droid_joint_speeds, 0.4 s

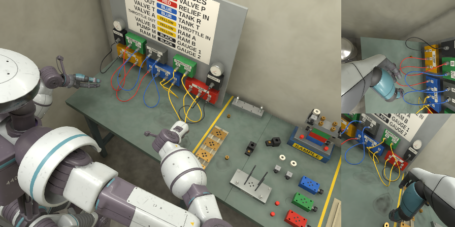R joints 66 82 -73 138 18 -58 78, 538 -315 934, 18 0 -98, 98 -1 18, 54, tips 22 9 153, 22 111 155, 9 54 93. L joints 13 24 5 144 31 -89 138, 544 224 999, 68 -67 -30, -18 -55 82, 30, tips 22 -33 153, 34 -83 155, 9 -83 154. Torso joints 500. Base. Camera -65 -650 2067, 50 32 -80, 56 -83 2

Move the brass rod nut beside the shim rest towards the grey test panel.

[-0.09, 0.09, -0.05, -0.08, 0.19, 0.12, -0.14, 0.75, -0.001, 0.029, 0.000, -0.001, -0.037, 0.000, 0.000, 0.000, 0.000, 0.00, 0.00, 0.00, 0.00, 0.00, 0.00, 0.00, 0.75, 0.000, 0.000, 0.000, 0.000, 0.000, 0.000, 0.000, 0.000, 0.000, 0.000, 0.000, 0.000, 0.000]
